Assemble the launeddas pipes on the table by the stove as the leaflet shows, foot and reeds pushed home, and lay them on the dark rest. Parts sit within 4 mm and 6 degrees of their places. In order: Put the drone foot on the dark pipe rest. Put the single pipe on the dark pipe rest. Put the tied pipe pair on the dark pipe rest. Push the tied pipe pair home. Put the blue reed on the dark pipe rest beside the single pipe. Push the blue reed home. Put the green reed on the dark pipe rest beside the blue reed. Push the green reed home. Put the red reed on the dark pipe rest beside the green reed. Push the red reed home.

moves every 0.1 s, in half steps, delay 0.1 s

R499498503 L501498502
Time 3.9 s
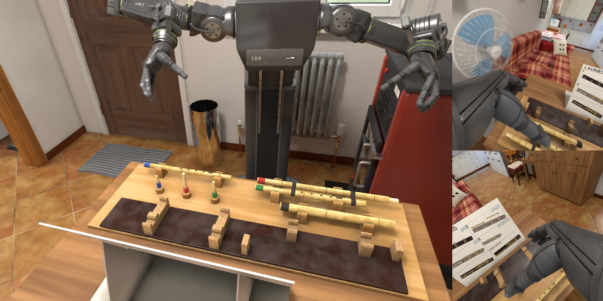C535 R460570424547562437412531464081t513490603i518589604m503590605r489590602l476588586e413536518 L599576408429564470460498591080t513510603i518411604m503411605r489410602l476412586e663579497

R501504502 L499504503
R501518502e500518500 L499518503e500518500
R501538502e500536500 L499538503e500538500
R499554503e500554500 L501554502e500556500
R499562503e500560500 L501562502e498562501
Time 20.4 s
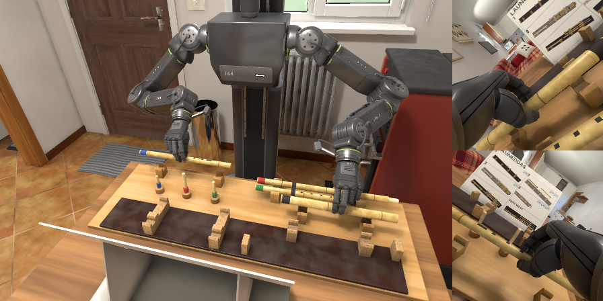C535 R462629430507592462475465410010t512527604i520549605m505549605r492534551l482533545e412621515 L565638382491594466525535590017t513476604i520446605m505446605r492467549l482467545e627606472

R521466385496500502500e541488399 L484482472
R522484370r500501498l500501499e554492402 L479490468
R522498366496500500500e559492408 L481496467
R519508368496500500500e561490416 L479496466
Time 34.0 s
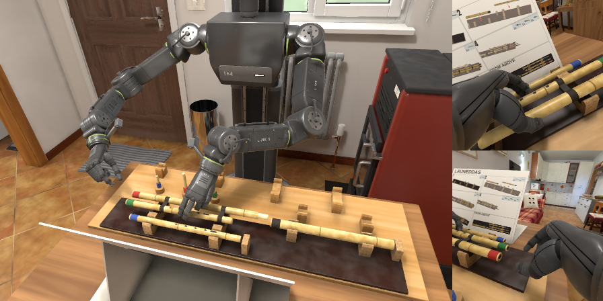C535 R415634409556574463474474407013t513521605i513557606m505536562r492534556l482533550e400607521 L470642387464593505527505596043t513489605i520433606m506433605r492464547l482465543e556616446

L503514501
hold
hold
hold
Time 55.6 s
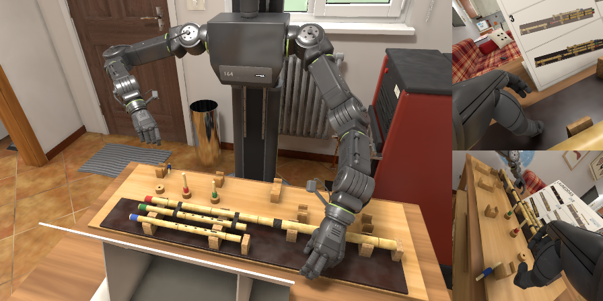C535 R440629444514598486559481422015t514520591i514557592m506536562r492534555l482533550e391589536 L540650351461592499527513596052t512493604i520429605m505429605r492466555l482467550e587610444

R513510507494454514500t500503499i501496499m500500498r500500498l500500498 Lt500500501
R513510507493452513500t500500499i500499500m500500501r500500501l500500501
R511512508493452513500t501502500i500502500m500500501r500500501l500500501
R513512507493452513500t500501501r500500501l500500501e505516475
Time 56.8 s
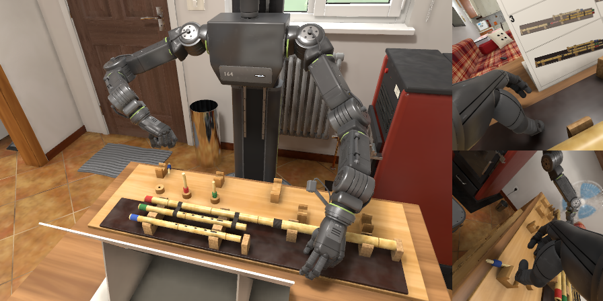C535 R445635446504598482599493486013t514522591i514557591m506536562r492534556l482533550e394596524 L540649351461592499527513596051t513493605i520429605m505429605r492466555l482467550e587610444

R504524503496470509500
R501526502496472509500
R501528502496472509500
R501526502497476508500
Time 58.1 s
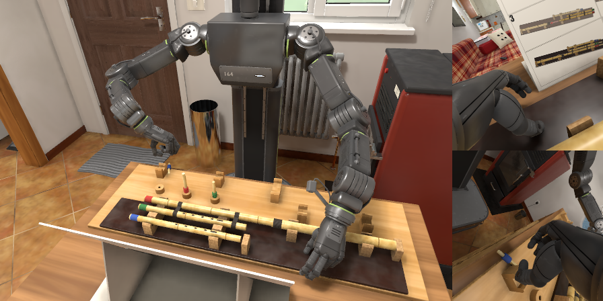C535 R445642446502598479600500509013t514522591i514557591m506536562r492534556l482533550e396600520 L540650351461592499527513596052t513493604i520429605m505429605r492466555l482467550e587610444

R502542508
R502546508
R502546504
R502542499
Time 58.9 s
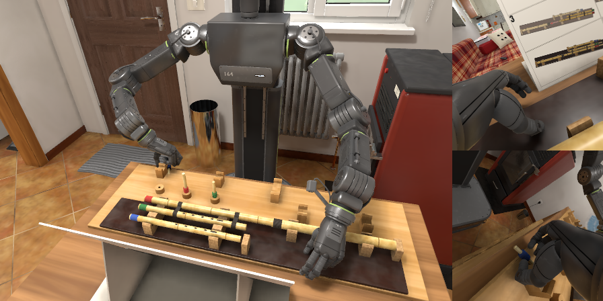C535 R446655446502598479600500510013t514522591i514557591m506536562r492534553l482533550e399605520 L540649351461592499527513596051t513492605i520429605m505429605r492466555l482467550e587610444

hold
hold
hold
Rr500499502
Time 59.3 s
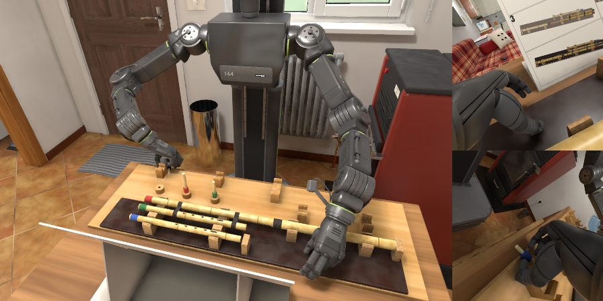C535 R446656446502598479600500510013t514522591i514557591m506536562r492535555l482533550e399605520 L540650351461592499527513596051t513493605i520429605m505429605r492466555l482467550e587610444

R496500502493500499500
R499498503481500498500r500498502
R500498504469498495500
R500500504462498495500 Lt499502499
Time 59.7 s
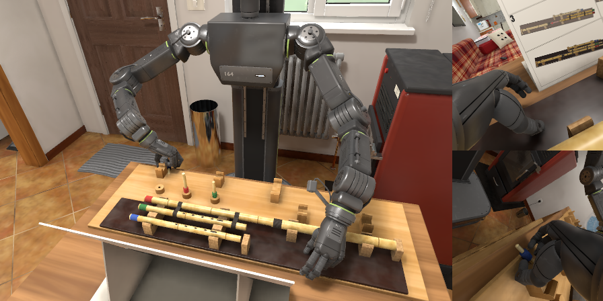C535 R446656446502596471599501510013t514522591i514557591m506536562r492534557l482533550e398605522 L540650351461592499527513596052t513493605i520429605m505429605r492466555l482467550e587610444

R497500504459498494500
R499502503460498495500 L499502503
R498502501467500496500r500500499
R500500500479500497500
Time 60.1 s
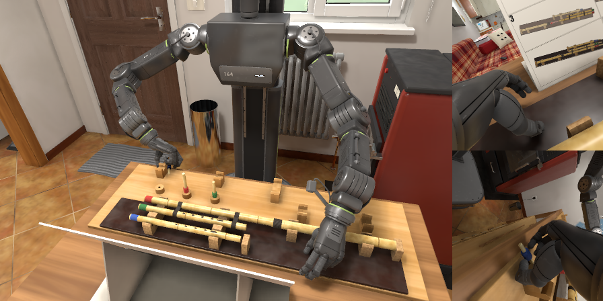C535 R445656445505587451599500511013t514522590i514557591m506536562r492533557l482533550e396604530 L540650351461592499527513596052t512493604i520429605m505429605r492466555l482467550e587610444

R500500500 Lt499501501
Rr500501499
Rt501499500
hold
Rt501502500i500498500
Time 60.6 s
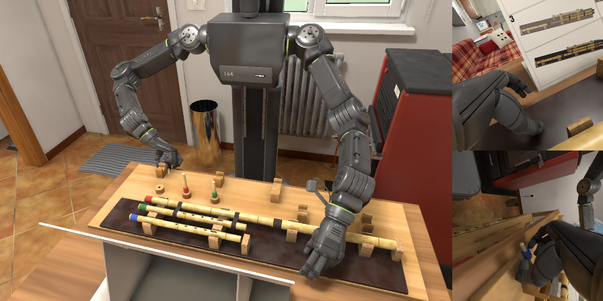C535 R445656445506585448599500511012t514522590i514557591m506536562r492534555l482533550e396603532 L540649351461592499527513596052t512493605i520429605m505429605r492466555l482467550e587610444

Rt500504500i500496500
Ri500496500
Ri500496500
Rt501502500i501496500
Rt501502500i501496500
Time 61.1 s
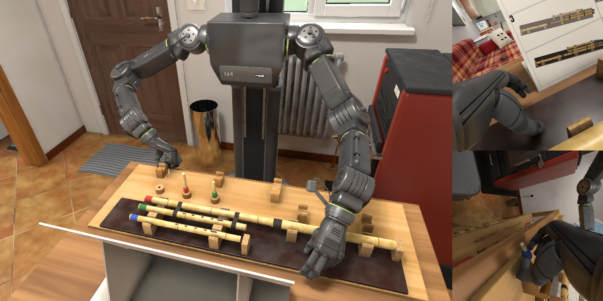C535 R445656445506585448599500511007t514525590i515553591m506536562r492534555l482533550e396603532 L540649351461592499527513596052t512493605i520429605m505429605r492466555l482467550e587610444

Rt501502500i501496500
Rt500503500i500496500
Ri500495500
Rt501500499i500499499 Lt500502500
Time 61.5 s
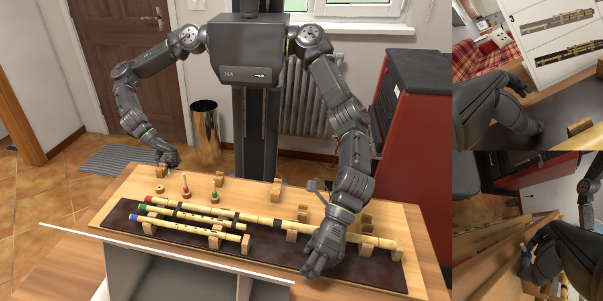C535 R445655445506585448599500511003t514527590i515549592m506536562r492534555l482533550e396603532 L540649351461592499527513596051t512493605i520429605m505429605r492466555l482467550e587610444

R500502500t501502498i500497498m500500498r500500498l500500498
Ri501497498m500500497
Rt500503499r500500497l501500498
Rm500500497l501500498 Lt499502499
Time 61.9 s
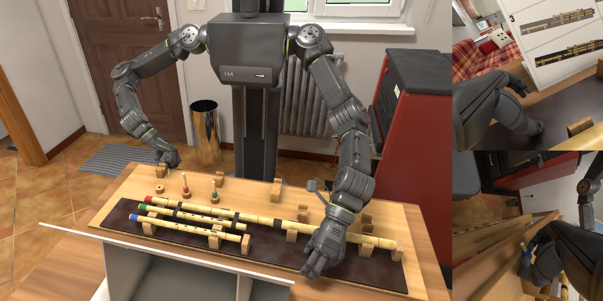C535 R445656445506585448599500511003t514527589i516549591m506536560r492534553l482533548e396604532 L540649351461592499527513596052t513493605i520429605m505429605r492466555l482467550e587610444

Ri500496499m500500497r500500498
Rr500500498l500500498
Rt501503500m500500497r500500498l500500498
Rr500500498 Lt499501500
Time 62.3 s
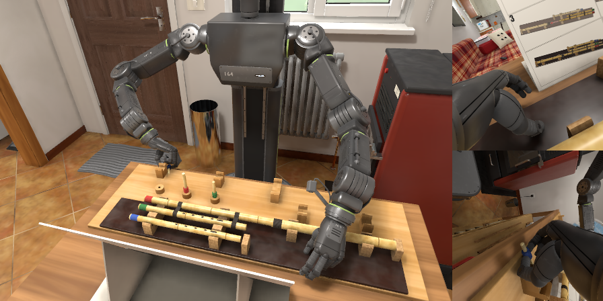C535 R445656445506585448599500511003t514527590i515548591m506536557r492534551l482533546e396604532 L540650351461592499527513596052t513493604i520429605m505429605r492466555l482467550e587610444

Rt501504499r500501498l500501499
hold
Ri501495498m500501499l500501499 Lt499501501
R500500500
Rr500501499
hold
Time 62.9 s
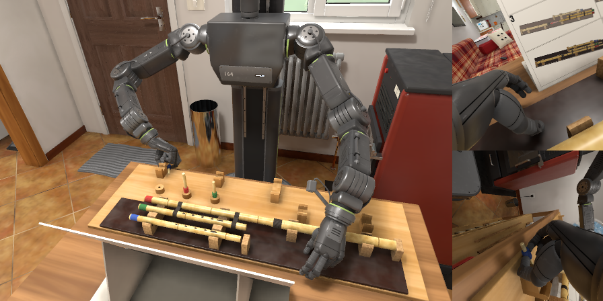C535 R445656445506585448599500511003t514528590i515548591m506537554r492535548l482534544e396603532 L540649351461592499527513596051t513493605i520429605m505429605r492466555l482467550e587610444

hold
R500496500
R500492500
R502490499
R503488501t500502500i500497499
Rm500500501r500500501l500500501
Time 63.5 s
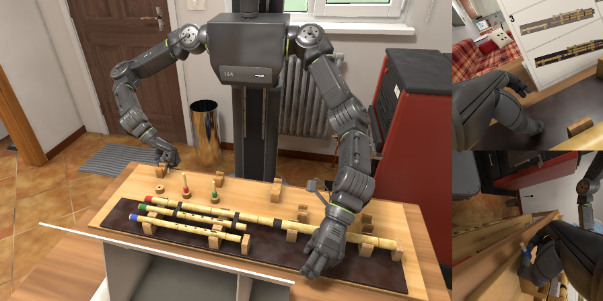C535 R445654445506585448599500511003t514527590i515548592m506537554r492535548l482534544e396603532 L540649351461592499527513596052t513493605i520429605m505429605r492466555l482467550e587610444

Rm500500502
Rr500500502
R501498502l500500501 Lt499501499
hold
hold
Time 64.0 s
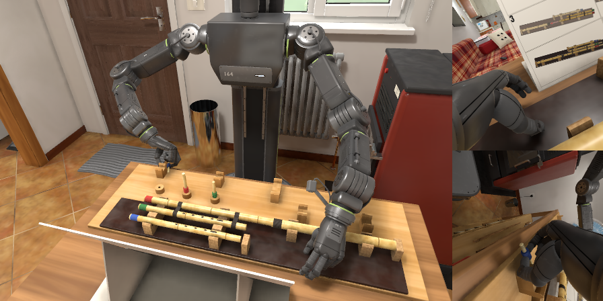C535 R445654445506585448599500511003t514527591i515548592m506537556r492535550l482534546e396603532 L540650351461592499527513596052t513493604i520429605m505429605r492466555l482467550e587610444

R501486502
R501470502
R501454502
R503444501
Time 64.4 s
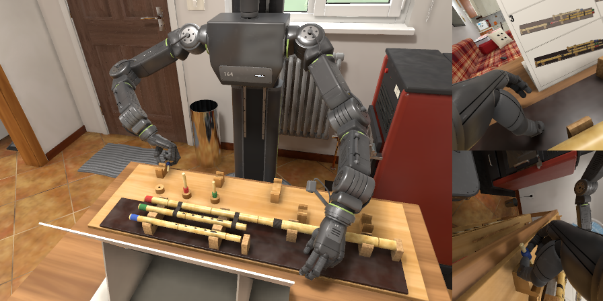C535 R445649445506585447599500511003t514527591i515548592m506537556r492535550l482534546e395601532 L540650351461592499527513596052t512493604i520429605m505429605r492466555l482467550e587610444

R499440498500504500500 Lt499500501
R496442493500508500500
R493456486500518500500
R489470479500526500500
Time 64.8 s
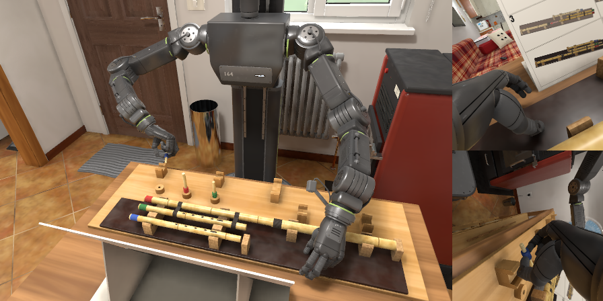C535 R445641444504585447600500507003t514527591i515548592m506537556r492535550l482534546e394598532 L540649351461592499527513596051t512493605i520429605m505429605r492466555l482467550e587610444

R486480471500536500500
R483484466500542500500
R481484462500546500500
R481484462500548500500
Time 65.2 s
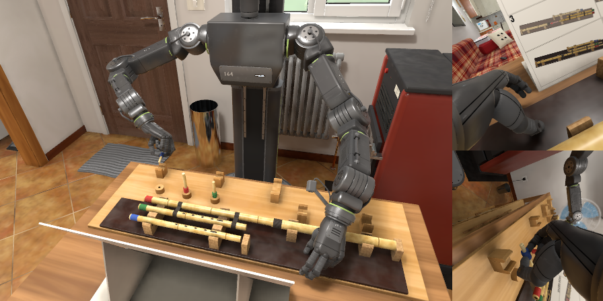C535 R442639439492585448599500486003t514527591i515548592m506537556r492535550l482534546e394597531 L540649351461592499527513596051t512493605i520429605m505429605r492466555l482467550e587610444

R480484461500548500500
R480484461500548500500t500503498 Lt500501500
R480484461500548500500t500504498i501496498
R480484461498548501500t500505498i501495498r500500499
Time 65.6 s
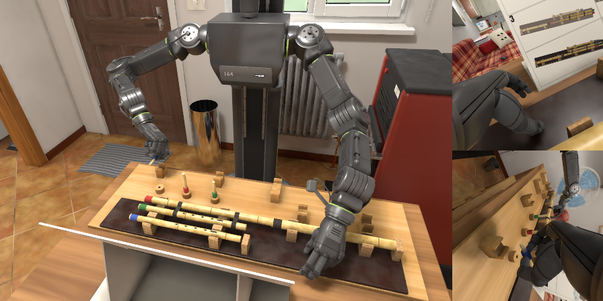C535 R438636433479586453592500460003t514527590i515548592m506537556r492535550l482534546e395599528 L540649351461592499527513596052t513493605i520429605m505429605r492466555l482467550e587610444

R480486461498550501500m500500499l501500499
R480488461501550502500r499500498
R481492458501550502500m500500498
R483494457501548502500i501495497l500500499
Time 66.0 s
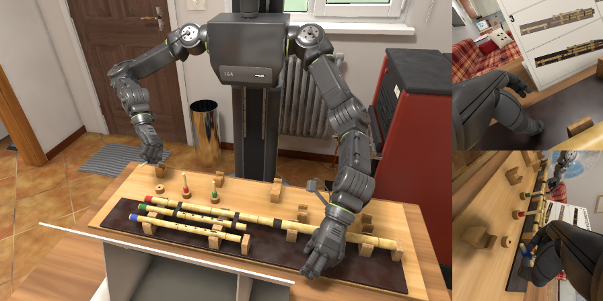C535 R434635426467586460578501437003t514527590i515548592m506537555r491535549l482534545e397603523 L540649351461592499527513596052t513493605i520429605m505429605r492466555l482467550e587610444

R483500457500548500500 Lt500500499
R482502455500548500500
R482506455501548502500
R484506454501548502500
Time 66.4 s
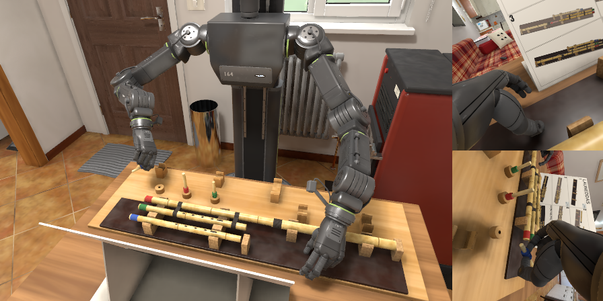C535 R431635419458586471558501419003t514527590i516548592m506537554r491535548l482534544e401608516 L540650351461592499527513596052t513493604i520429605m505429605r492466555l482467550e587610444

R484506454501548502500
R484506454501548502500 Lt499500501
R484506454501548502500
R482508455501548502500
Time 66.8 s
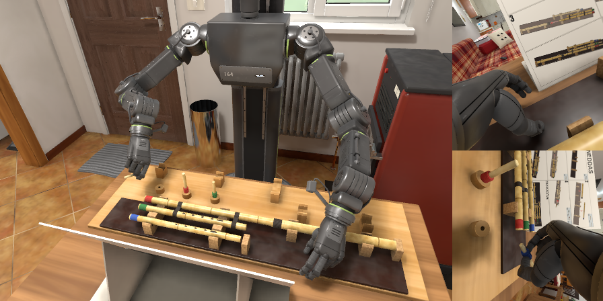C535 R427636411452586485532502405003t514527590i516548592m506537554r491535548l482534544e408612506 L540650351461592499527513596052t513493604i520429605m505429605r492466555l482467550e587610444

R481508453501548502500
R481508453501548502500e546502435
R486508453501548502500e535480431
R487508455501548502500e515444428
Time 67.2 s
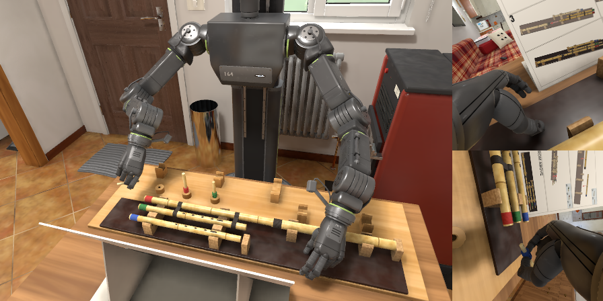C535 R425637405450586497509502400003t514527590i516548592m506537554r491535548l482534544e414612496 L540650351461592499527513596052t513493605i520429605m505429605r492466555l482467550e587610444

R485506456501546502500e505418426
R480506461501544502500e507412429
R481508462501538502500e519432439
R484512468500530500500e528458448
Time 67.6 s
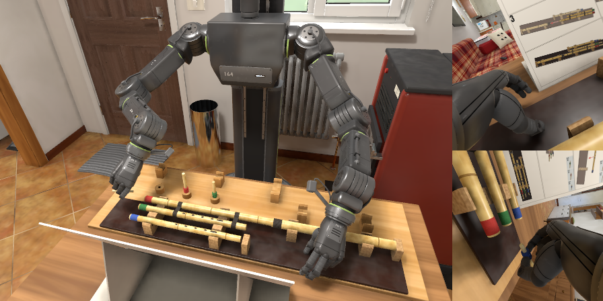C535 R422639398450586511484503401003t514527590i516548592m506537554r491535548l482534544e416600485 L540650351461592499527513596052t513493605i520429605m505429605r492466555l482467550e587610444

R490520467500522500500
R496528469500516500500
R498534470500512500500
R500534473498510501500
